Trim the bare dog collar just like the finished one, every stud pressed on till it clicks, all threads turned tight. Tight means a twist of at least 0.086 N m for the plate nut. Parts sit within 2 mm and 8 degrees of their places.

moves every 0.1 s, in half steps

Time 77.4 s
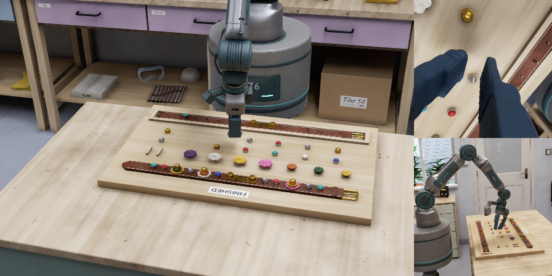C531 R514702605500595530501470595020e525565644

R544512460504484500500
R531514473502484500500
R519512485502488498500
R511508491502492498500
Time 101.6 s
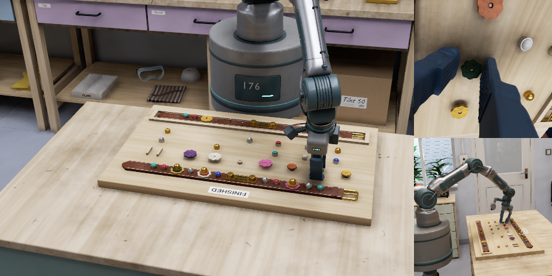C531 R564711571508596527527472592028e550589627

R498498501
R498498501500500500491
hold
hold
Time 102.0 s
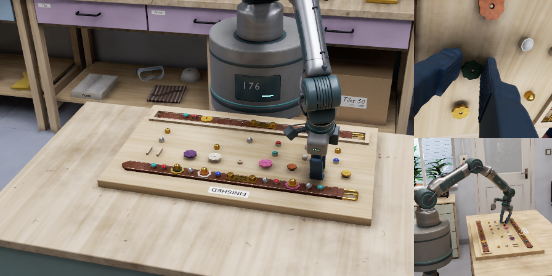C531 R564711570508596527527472592023e550589627

hold
R499494502
R499488502
R499480504500500500496
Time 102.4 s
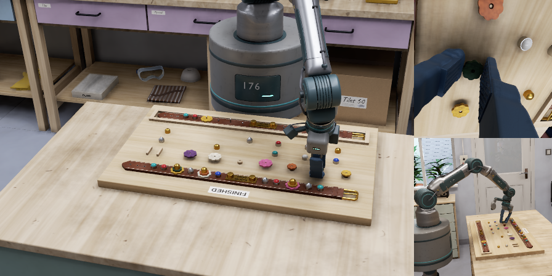C531 R564710570508596527527472592023e550589627

R498468507
R493460510
R480458518
R469464531
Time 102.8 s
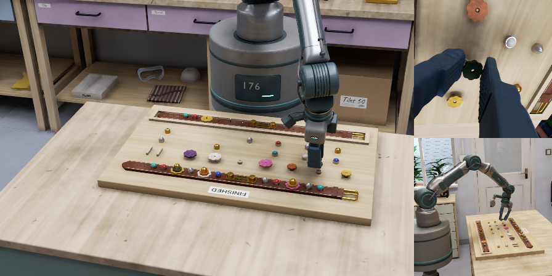C531 R562704573508596527527472592023e549584630

R453474548
R439482563
R427490572
R420494578
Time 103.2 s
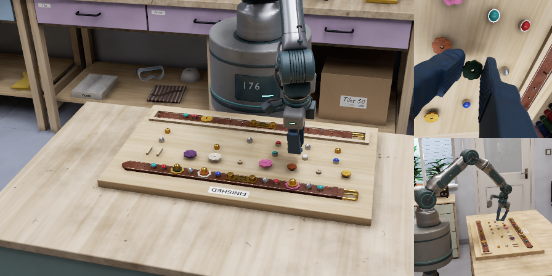C531 R549701585508596527527472592023e543573636

R419498583
R419498583
R419498583
R419498583
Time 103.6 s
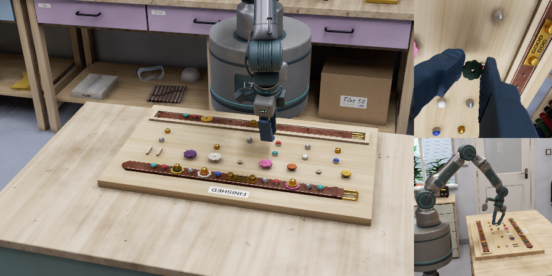C531 R533701602508596527527472592023e534565643

R419498583
R419496583
R419498583
R419498583
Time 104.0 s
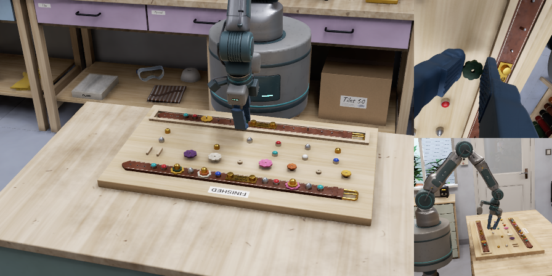C531 R517701618509596527527472592023e524559650

R421498580
R423498580
R429502574
R439506563
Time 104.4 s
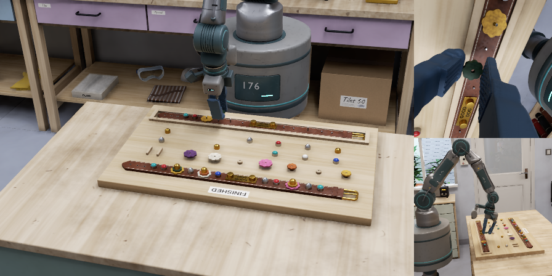C531 R503701633509596527527472592023e515555657

R455510546
R468510534
R481510522
R489506513
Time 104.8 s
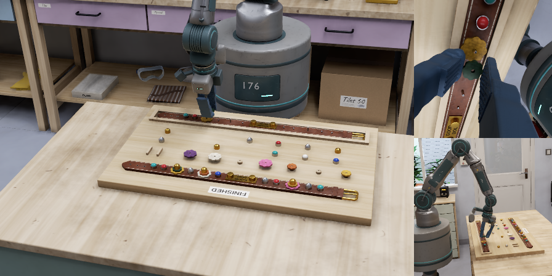C531 R496704639508596527527472592023e509556659

R497504505
R501500502
hold
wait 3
R504498501
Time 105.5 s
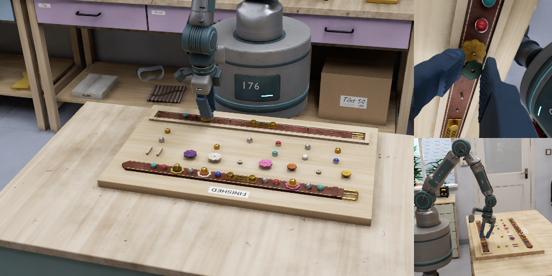C531 R496704640508596527527472592023e509556659

hold
hold
hold
R492506508
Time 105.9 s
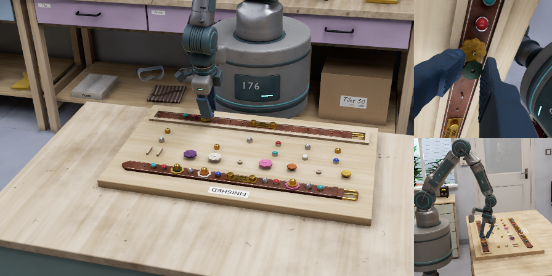C531 R496704640508596527527472592023e509556658

R485516513
R487518512
R493514506
R501510502
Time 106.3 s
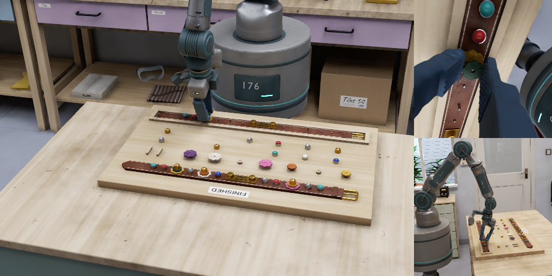C531 R494708641508596527527472592023e506558657

R502510501
R502506501
hold
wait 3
R503498503500500500510
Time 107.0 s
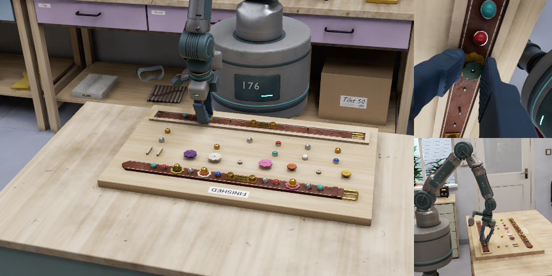C531 R494709641508596527527472592023e506559656

R503498503500500500504
hold
hold
hold
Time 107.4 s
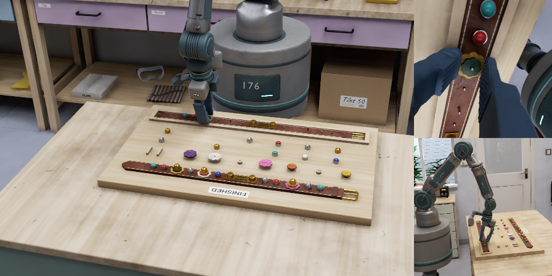C531 R494709641508596527527472592026e506559656

R501490504
R502482506
R501474504
R498472501500500500494
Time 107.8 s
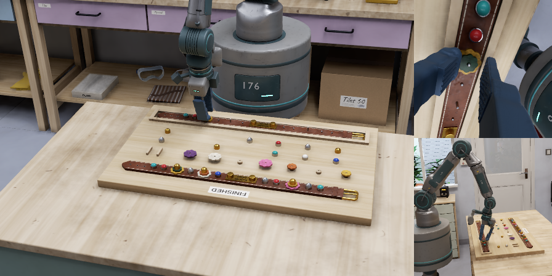C531 R494706642508596527527472592027e507557658

R485474492500496500500
R473478485502490499500
R456486475502484501500
R443490469502480501500
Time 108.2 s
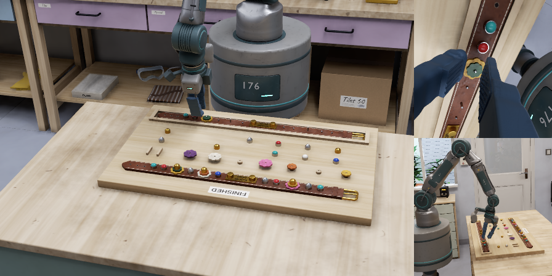C531 R487702638506596529520471594021e506556660

R433494463502478502500
R428496460504478499500
R432502463504478499500
R443506467502476502500
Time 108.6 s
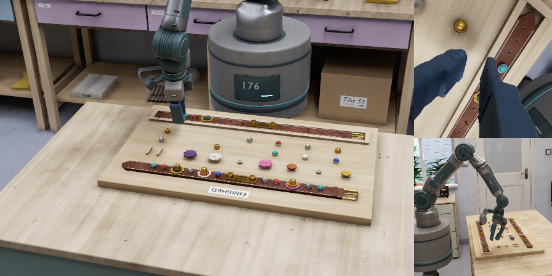C531 R473702630502595532505468595021e500562656

R459508476502476502500
R472510484502478502500
R482508490502482502500
R490506495500486502500
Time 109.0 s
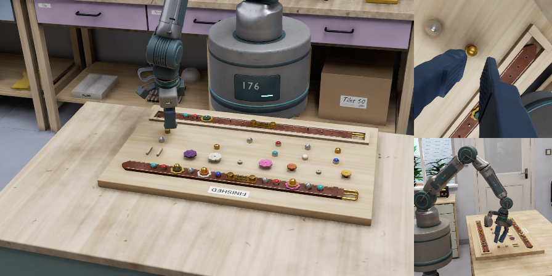C531 R467705627497594533491467594021e498566653

R496502498
R500500502500496500500
hold
hold
